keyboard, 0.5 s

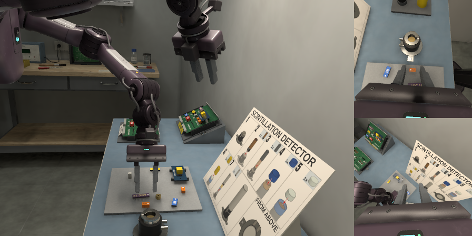R 79 129 714, 30 87 40, 80 0 -60, 31. L -68 450 709, 5 87 -49, -99 -1 -11, 37. Base. Camera 1321, 1 32 95, 100 -4 0

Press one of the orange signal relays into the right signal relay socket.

L> f16 s4 e1
